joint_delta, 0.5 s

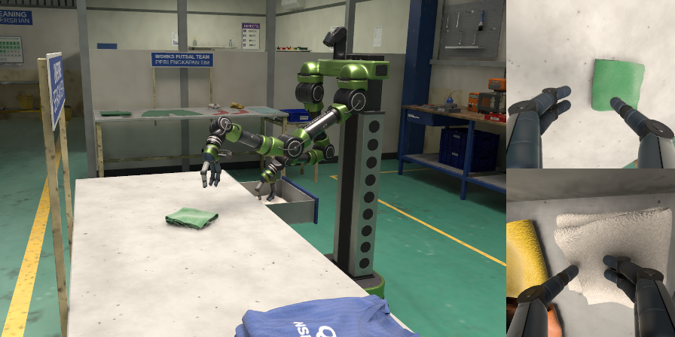R joints -26 -29 126 -20 -51 -153, 367 -126 680, 17 1 -98, -98 -9 -17, 35, tips 0 -26 146, 12 26 147, -12 27 147. L joints 8 53 61 -31 -75 -141, 796 396 932, 10 12 -99, 64 75 16, 56, tips 0 37 145, 12 -36 147, -12 -36 147. Torso joints 488. Base. Camera 1231 2202 1441, -31 -92 -23, -95 32 1

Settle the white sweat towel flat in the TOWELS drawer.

R429555497369326719506t500497500i500502500m500502500 L500500500500500500501t500501500i500500500m500500500 B500500500
